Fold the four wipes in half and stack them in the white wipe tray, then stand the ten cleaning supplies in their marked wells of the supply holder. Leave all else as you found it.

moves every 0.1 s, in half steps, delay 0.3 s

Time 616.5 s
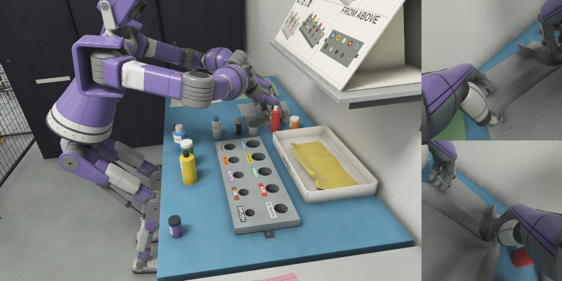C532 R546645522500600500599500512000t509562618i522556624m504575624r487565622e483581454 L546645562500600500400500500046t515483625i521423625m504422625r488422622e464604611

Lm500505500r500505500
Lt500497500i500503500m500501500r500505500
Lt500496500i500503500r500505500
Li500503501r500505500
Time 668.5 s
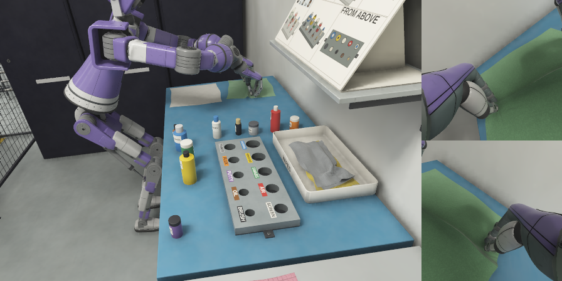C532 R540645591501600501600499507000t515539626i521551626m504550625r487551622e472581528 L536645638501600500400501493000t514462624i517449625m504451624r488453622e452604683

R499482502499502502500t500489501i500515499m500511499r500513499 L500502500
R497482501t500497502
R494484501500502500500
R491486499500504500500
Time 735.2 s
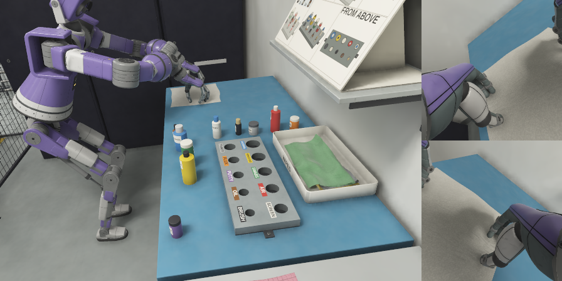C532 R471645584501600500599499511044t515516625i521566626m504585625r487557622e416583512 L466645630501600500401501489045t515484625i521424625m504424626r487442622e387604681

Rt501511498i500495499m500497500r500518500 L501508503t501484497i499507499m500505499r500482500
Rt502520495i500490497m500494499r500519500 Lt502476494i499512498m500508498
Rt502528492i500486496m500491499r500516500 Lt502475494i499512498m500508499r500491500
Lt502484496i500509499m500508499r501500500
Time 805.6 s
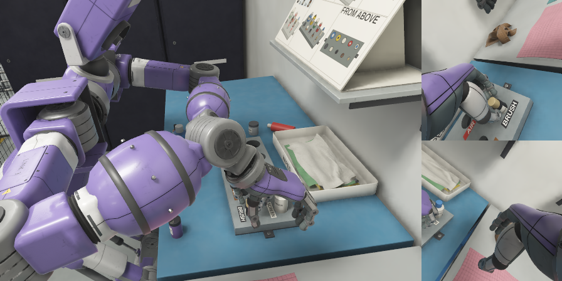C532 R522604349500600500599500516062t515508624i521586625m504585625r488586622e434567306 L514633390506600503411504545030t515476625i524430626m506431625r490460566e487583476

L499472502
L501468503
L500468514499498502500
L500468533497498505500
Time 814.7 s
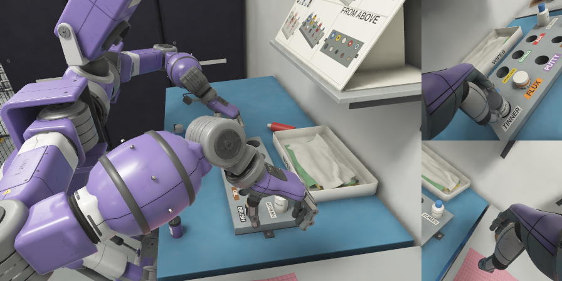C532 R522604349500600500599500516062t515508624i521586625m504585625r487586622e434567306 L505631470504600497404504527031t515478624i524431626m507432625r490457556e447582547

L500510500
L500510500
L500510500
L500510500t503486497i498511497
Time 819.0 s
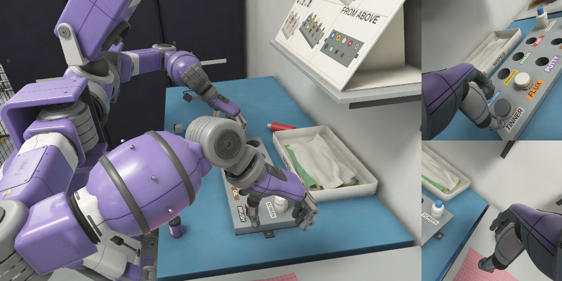C532 R522604349500600500599500516062t515508624i521586625m504585625r488586622e435567306 L505629471504600497405505529060t515491625i523416626m507416625r490460566e446581548

L526490519507532483500
L527494520507532483500
L527494520507532483500
L526496519507528483500
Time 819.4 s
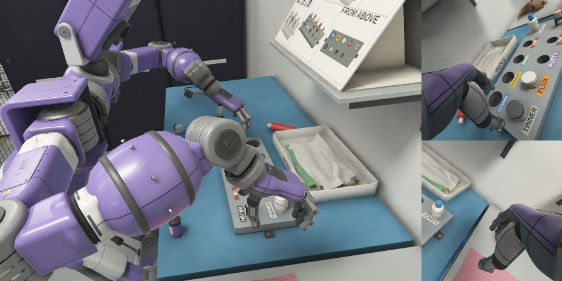C532 R522604349500600500599500516062t515508624i521586625m504585625r488586622e434567306 L511626474515599500413513548060t515491625i523416626m507416625r490460566e442579550

L522496517506526484500
L521496516506526487500e491486506
L522496517506526487500e495486504
L522498517506524484500e496488502
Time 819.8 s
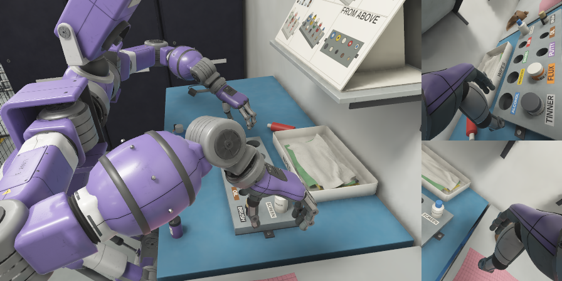C532 R522604349500600500599500516062t515508624i521586625m504585625r488586622e434567306 L517625478527596500428520567060t515491625i523416626m507416625r490460566e439578552

L519498518506524484500e497494501
L519498518506524487500
L521498516506524487500
L522498517507526486500
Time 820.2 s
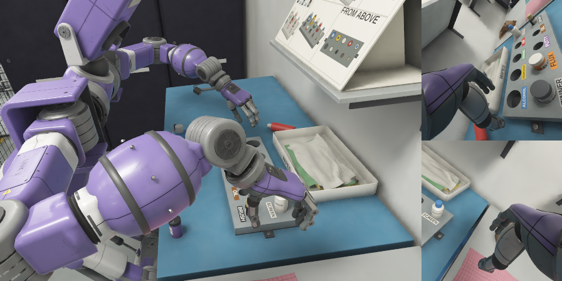C532 R522604349500600500599500516062t515508624i521586625m504585625r488586622e434567306 L522624482537593498444524580060t515491625i523416626m507416625r490460566e437575552

L522500517507526486500
L522500517506526487500
L522500517506526487500
L522500517506526484500
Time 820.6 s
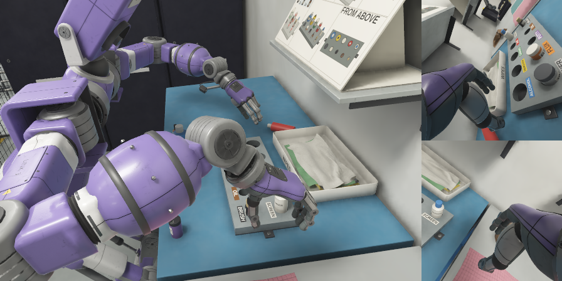C532 R522604349500600500599500516062t515508624i521586625m504585625r487586622e435567306 L526623485545589495462524589060t515491625i523416626m507416625r490460566e437575552

L521500516506526484500
L521502519507524486500
L522502517507524486500
L522504517504526486500
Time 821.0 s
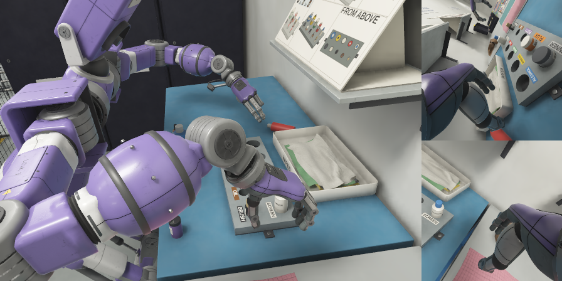C532 R522604349500600500599500516062t515508624i521586625m504585625r488586622e435567306 L531623489552584489482524596060t515491625i523416626m507416625r490460566e439578551

L522506517504526486500
L522508517507526486500
L524508518507526486500
L524510518507524486500
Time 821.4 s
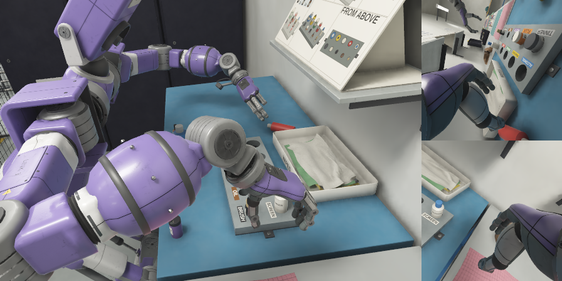C532 R522604349500600500599500516062t515508624i521586625m504585625r488586622e435567306 L536623492558579482502521598060t515491625i523416626m507416625r490460566e442582549

L524512518507524486500e529508481
L522514517507524486500e533506479
L524514518506524487500e534510474
L522516517506524487500e538508472
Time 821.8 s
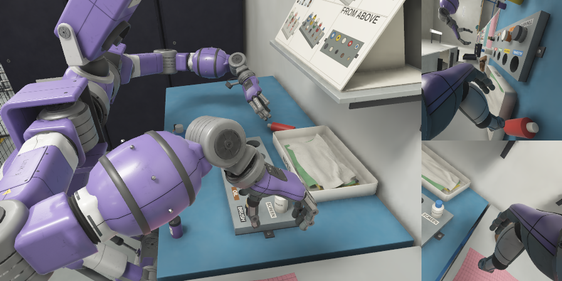C532 R522604349500600500599500516062t515508624i521586625m504585625r488586622e435567306 L541625496562574474522515596060t515491625i523416626m507416625r490460566e448586546

L521518516506522487500
L520518513505520489500
L516524513506516492500
L515528510504514493500
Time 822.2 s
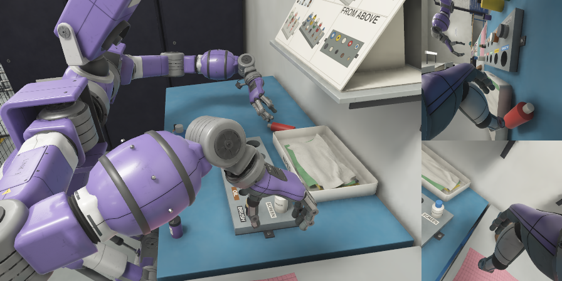C532 R522604349500600500599500516062t515508624i521586625m504585625r488586622e434567306 L546628499564569466541508591060t515491625i523416626m507416625r490460566e455587541

L511528509504512493500
L510524507502508494500
L507518507502506497500
L505512503501504498500
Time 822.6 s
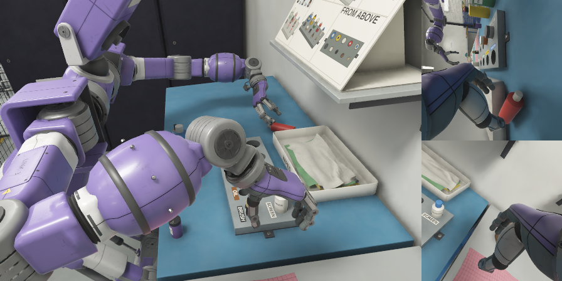C532 R522604349500600500599500516062t515508624i521586625m504585625r488586622e434567306 L549633501564566460552502586060t515491625i523416626m507416625r490460566e462589534

L502508501501502498500
hold
hold
L502500501
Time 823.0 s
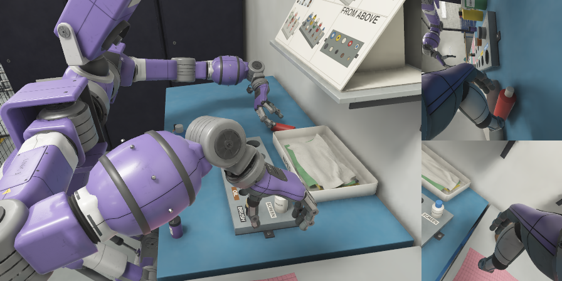C532 R522604349500600500599500516062t515508624i521586625m504585625r488586622e434567306 L551636502564564458555500583060t515491625i523416626m507416625r490460566e466590530

hold
hold
L500502500
L500508500
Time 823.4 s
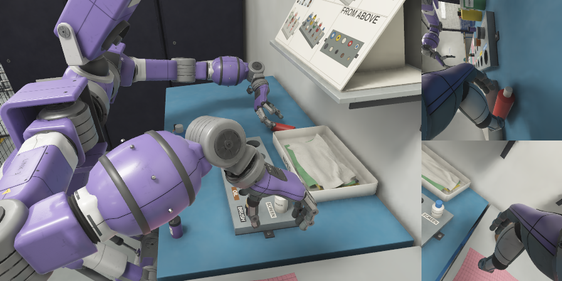C532 R522604349500600500599500516062t515508624i521586625m504585625r488586622e434567306 L551637502564564458556500583060t515491625i523416626m507416625r490460566e466590530

L500516500
L500520500
L501520498
L501520498
L500516500
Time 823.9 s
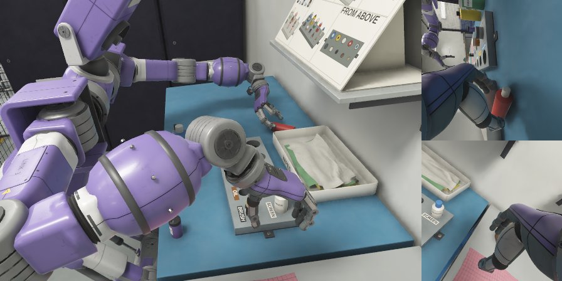C532 R522604349500600500599500516062t515508624i521586625m504585625r488586622e434567306 L551638502564565458556500583060t515491625i523416626m507416625r490460566e466591529

L500510500
hold
L500502500
hold
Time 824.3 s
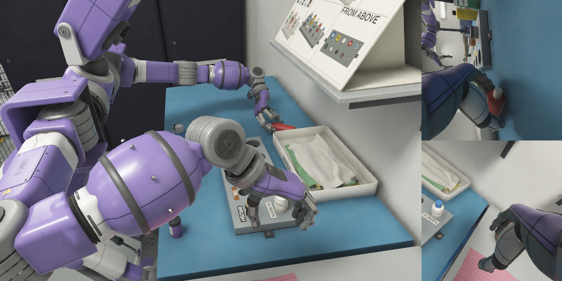C532 R522604349500600500599500516062t515508624i521586625m504585625r488586622e434567306 L551642502564565458556500583060t515491625i523416626m507416625r490460566e467593527

hold
Lt500498500i500501500m499503500
Lt500496500i500503500m499505500
Lt500496500
Lt500496500i500503500m500505500
Lt500496500i500504500m500505500
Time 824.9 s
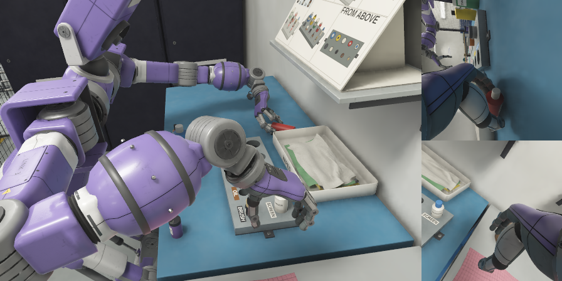C532 R522604349500600500599500516062t515508624i521586625m504585625r488586622e434567306 L551643502564565458555500583059t515490625i523416626m506417625r490460566e467593527

Lt500496500i500505500m500505500
Lt500496500i500505500m500505500
Lt500496500i500506500m500505500
Lt500496500i500507500m500505500
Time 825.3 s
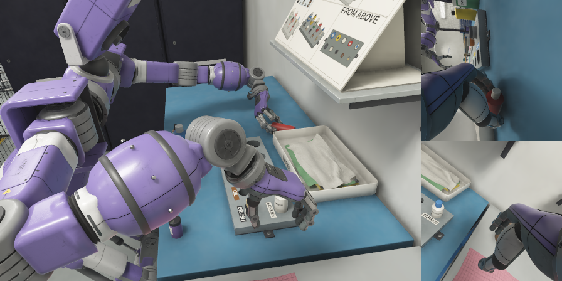C532 R522604349500600500599500516062t515508624i521586625m504585625r488586622e434567306 L551643502564565458556500583048t515485625i523421626m506423625r490460566e467593527

Lt500496500i500507500m500505500
Lt500495500i500507500m500505500
Lt500495500i500507500m500505500
Lt500500499i500507500m501500500
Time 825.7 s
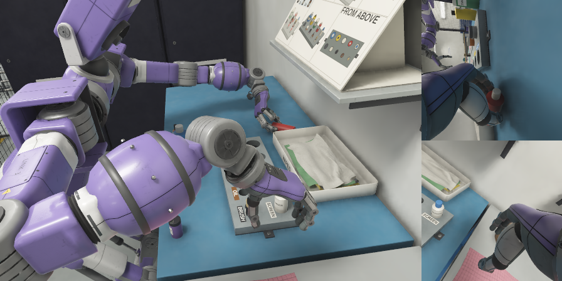C532 R522604349500600500599500516062t515508624i521586625m504585625r488586622e434567306 L551643502564565458556500583037t515481625i523428626m506429625r490460566e467593527

Lt500495499i500504499m500502499
Lt501488497i500505498m500504498r500500498
Lt502480496i499507497m500507497r500500497
hold
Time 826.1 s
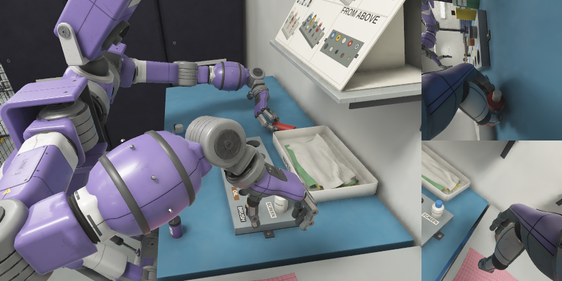C532 R522604349500600500599500516062t515508624i521586625m504585625r487586622e434567306 L551643502564564458556500583032t515480625i524434627m506432626r490460566e467593527

Li498509498m500507498r500500497
Lr500500497
hold
Lt501484496i499510497r500500497
hold
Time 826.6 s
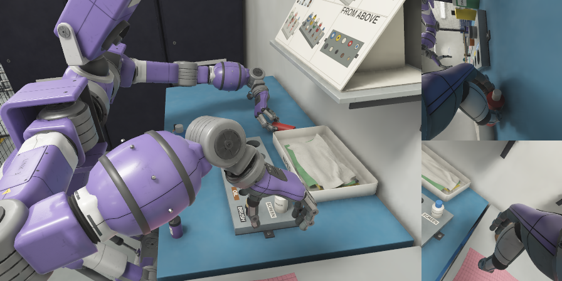C532 R522604349500600500599500516062t515508624i521586625m504585625r488586622e434567306 L551643502564564458555500583030t515477624i524433626m507433625r490460563e467593527

Lr500499497
hold
hold
Lr500499499
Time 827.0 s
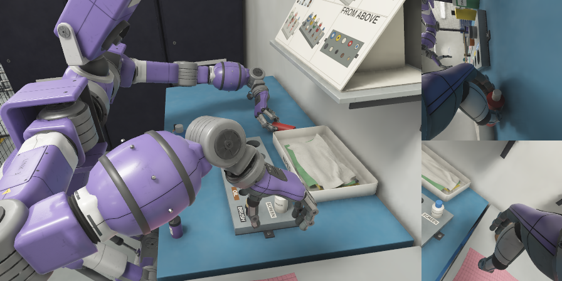C532 R522604349500600500599500516062t515508624i521586625m504585625r488586622e434567306 L551643502564564458555500583030t515478624i524433626m507433625r490459559e467593527

hold
hold
Lt502483496r499499499
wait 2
L500496500
L500492500
L500486500
L500480500
L500472500
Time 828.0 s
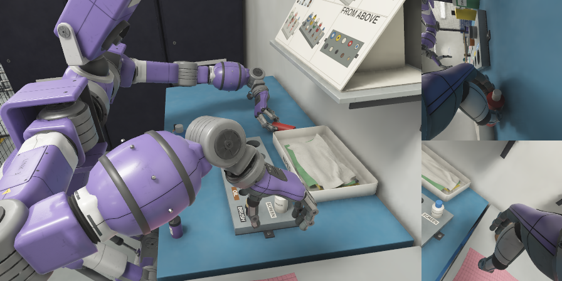C532 R522604349500600500599500516062t515508624i521586625m504585625r488586622e434567306 L551643502564565458556500583030t515478624i524433626m507433625r489457556e467593527

L500466500
L500466500499498502500
L499468497e494482516
L497470493497494508500
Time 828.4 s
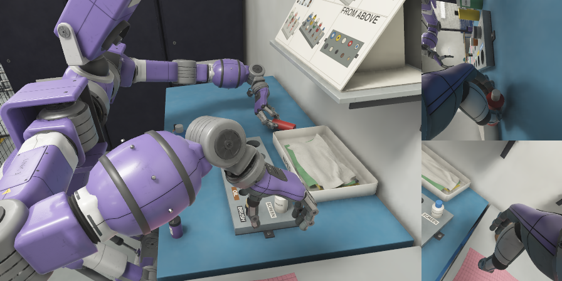C532 R522604349500600500599500516062t515508624i521586625m504585625r488586622e434567306 L551639502564565458555500583030t516478624i524434626m507433625r489457556e466592529

L493472488496490514500
L491474484495486518500
L491476482495484523500
L490476479494480527500
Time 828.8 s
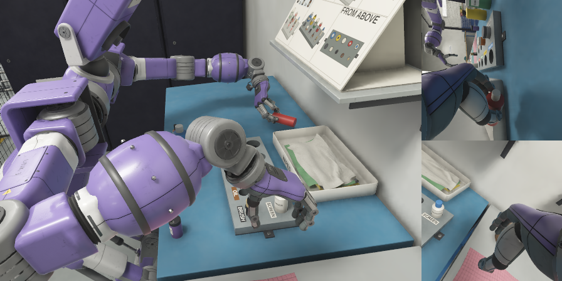C532 R522604349500600500599500516062t515508624i521586625m504585625r488586622e435567306 L550632501563566459553502584030t516478624i524434626m507433625r489457556e465588532

L489478476495478530500
L488480475495478530500
L488482478493478529500
L490486479492480526500
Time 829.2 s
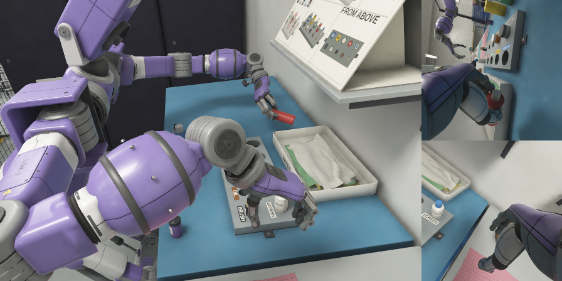C532 R522604349500600500599500516062t515508624i521586625m504585625r488586622e435567306 L548627498556574463541513590030t516478624i524434626m507433625r489457556e462586535

L491486482493482524500
L491486482495484523500e498484506
L492486483495484523500
L491488482495484523500
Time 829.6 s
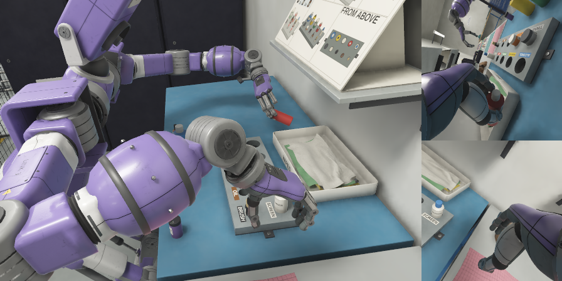C532 R522604349500600500599500516062t515508624i521586625m504585625r488586622e435567306 L546624493545584468523524594030t516478624i524434626m507433625r489457556e461584537

L492490483495482523500
L492490483495482523500
L492490483495482523500
L492490483495484523500
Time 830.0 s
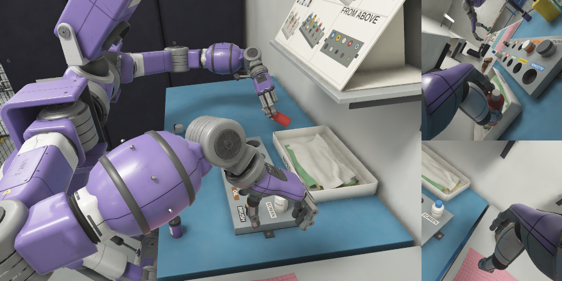C532 R522604349500600500599500516062t515508624i521586625m504585625r488586622e435567306 L544621490535589469508530595030t516478624i524434626m507433625r489457556e460582538

L492492483495484523500
L492492483495484523500
L491492484496482524500
L491494484496482524500e501484503
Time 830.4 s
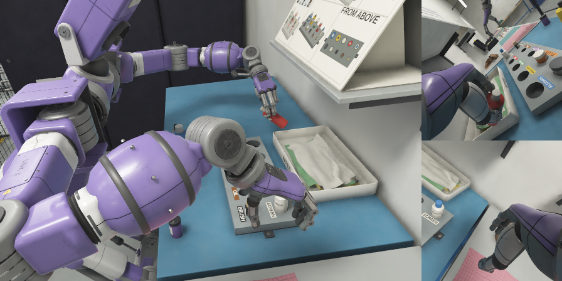C532 R522604349500600500599500516062t515508624i521586625m504585625r488586622e435567306 L541619486522593469488534593030t516478624i524434626m507433625r489457556e460580539

L492494483495484523500
L492496483495484523500
L492496483495484523500
L492496483496482521500
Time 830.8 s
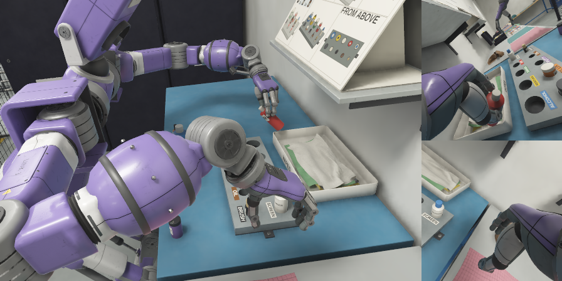C532 R522604349500600500599500516062t515508624i521586625m504585625r488586622e435567306 L539618482509594468471533590030t516478624i524434626m507433625r489457556e460578539

L492496483496482521500
L491498484495482523500
L491496484495484523500
L491498484495484523500
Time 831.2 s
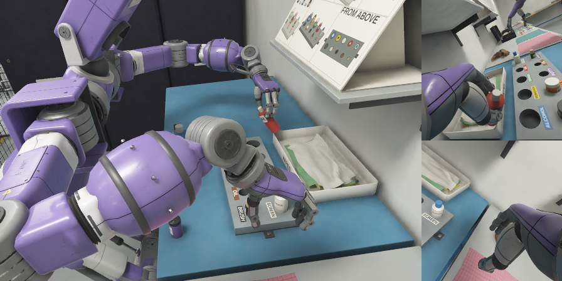C532 R522604349500600500599500516062t515508624i521586625m504585625r488586622e435567306 L537617478498594465455530584030t516478624i524434626m507433625r489457556e460576539

L492498483495484523500
L492498483495484523500e503486499
L491498484495484523500
L491498484495482523500
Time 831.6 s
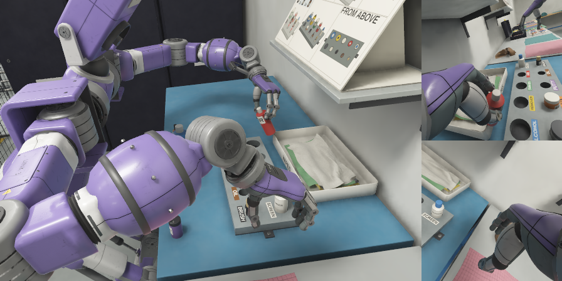C532 R522604349500600500599500516062t515508624i521586625m504585625r488586622e435567306 L534616475486591461440524576030t516478624i524434626m507433625r489457556e460575539

L491498484496482524500
L491500484497484522500
L491500484497484519500
L493500488495486518500
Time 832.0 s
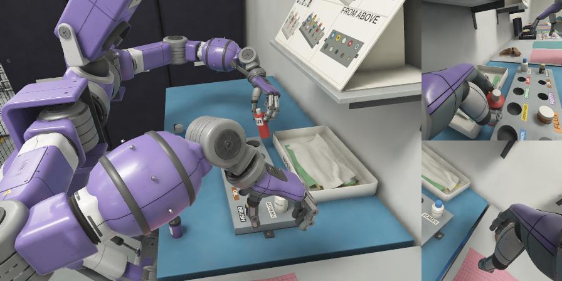C532 R522604349500600500599500516062t515508624i521586625m504585625r488586622e435567306 L532616471477586454427516567030t516478624i524434626m507433625r489457556e460573539

L493500488496488517500
L495500489497490512500
L496500492498492511500
hold
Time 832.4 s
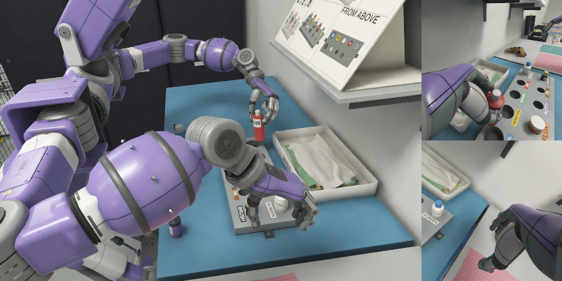C532 R522604349500600500599500516062t515508624i521586625m504585625r488586622e435567306 L530616468469580449418505558030t516478624i524434626m507433625r489457556e460572539

L499500497499498504500
Lt503483496m500508497
hold
hold
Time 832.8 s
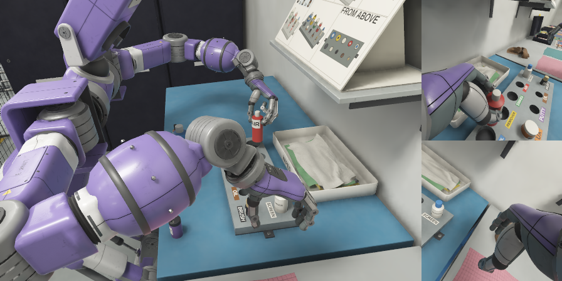C532 R522604349500600500599500516062t515508624i521586625m504585625r488586622e435567306 L529616466466577446415500553030t516478624i524434626m507433625r489457556e460571539

L499498494
L500498486
L500500471500498500500
L500500460e512488489
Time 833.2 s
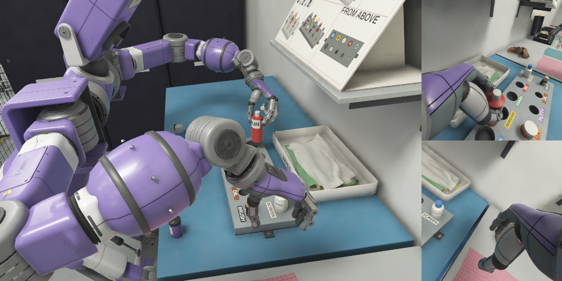C532 R522604349500600500599500516062t515508624i521586625m504585625r487586622e435567306 L529616466466577446415499552030t517478624i524434626m507433625r489457556e460571539

L500500445501498498500
L501500436503496499500
L502500432
L503498430t501483496
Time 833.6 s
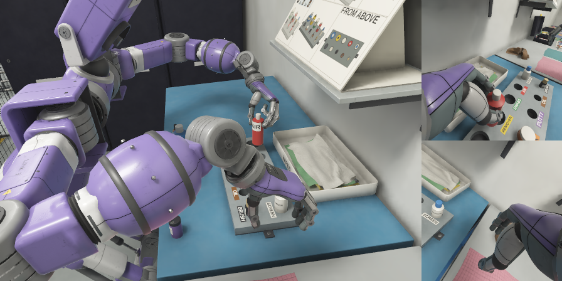C532 R522604349500600500599500516062t515508624i521586625m504585625r487586622e435567306 L529616460466577445414499552030t517478624i524434626m507433625r489457556e462570538

L504502433500498500500e530482465
L504502433501496498500e529476464
L504500433
L504500436
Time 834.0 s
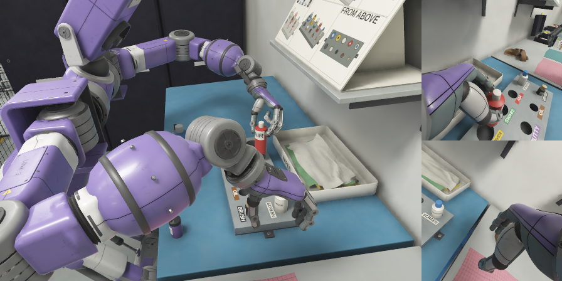C532 R522604349500600500599500516062t515508624i521586625m504585625r488586622e435567306 L530616446467577446414498550030t517478624i524434626m507433625r489457556e468568532

L506502437500498500500
L506502440
L505506441
L506512444e524490453
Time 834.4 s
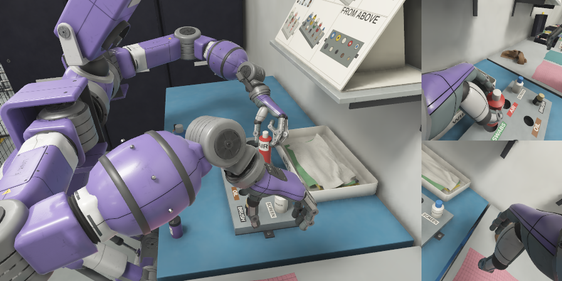C532 R522604349500600500599500516062t515508624i521586625m504585625r488586622e435567306 L531616432468578446413498549030t516478624i524434626m507433625r489457556e475564523

L505520453e520498458
L505522463
L504520476
L503512485
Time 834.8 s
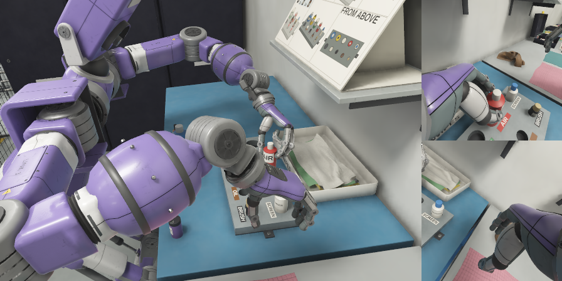C532 R522604349500600500599500516062t515508624i521586625m504585625r488586622e435567306 L532617420468578446412498548030t516478624i524434626m507433625r489457556e480563514

hold
Lt500483496
L500500500
hold
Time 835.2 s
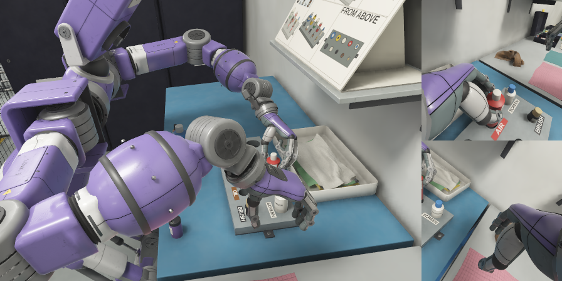C532 R522604349500600500599500516062t515508624i521586625m504585625r488586622e435567306 L533621413469578446412498548030t516478624i524434626m507433625r489457556e483564509

hold
L497504501501500498500
L497508501
L500510500501500498500
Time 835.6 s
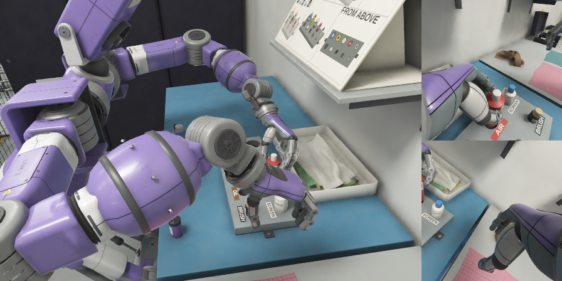C532 R522604349500600500599500516062t515508624i521586625m504585625r488586622e435567306 L533622413469578445412498548029t516478624i524434626m507433625r489457556e483565508

L500512500
L500510500
L500510500
L500510500
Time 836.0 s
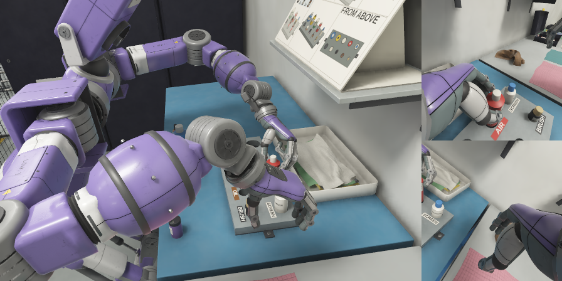C532 R522604349500600500599500516062t515508624i521586625m504585625r488586622e435567306 L533623413469578446412499548029t516478624i524434626m507433625r489457556e483565508

L500512500
L500512500
L500510500
L500510500
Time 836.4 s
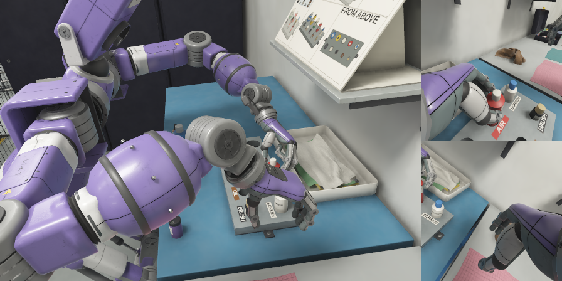C532 R522604349500600500599500516062t515508624i521586625m504585625r488586622e435567306 L533626413469579446412499548029t515478624i524434626m507433625r489457556e483566508

L500510500
L500510500
L500512500
L500512500
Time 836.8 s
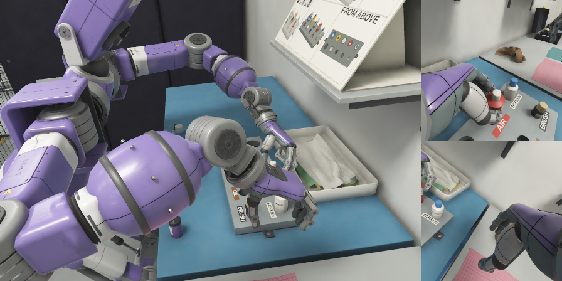C532 R522604349500600500599500516062t515508624i521586625m504585625r488586622e435567306 L533628413469579446412499548029t515478624i524434626m507433625r489457556e483568508

L500500500
hold
L500500500
hold
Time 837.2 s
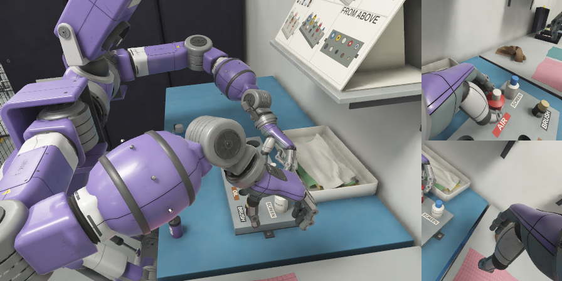C532 R522604349500600500599500516062t515508624i521586625m504585625r488586622e435567306 L533629413470578446412499548029t516478624i524434626m507434625r489457556e483569508

hold
hold
Lt501487497i498507498m499506498
Lt500495499i499503499m500502499
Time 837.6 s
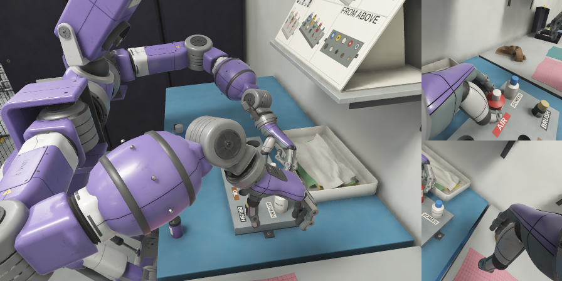C532 R522604349500600500599500516062t515508624i521586625m504585625r488586622e435567306 L533629413469579446412499548029t516478624i524434626m507433625r489457556e483569508

Lt500501500i500499500m500499500
Lt500501500
Lt500502500i500498500m500498500
Lt500502500i500498500m500498500
Lt500505500i500494500m500493500r500500501
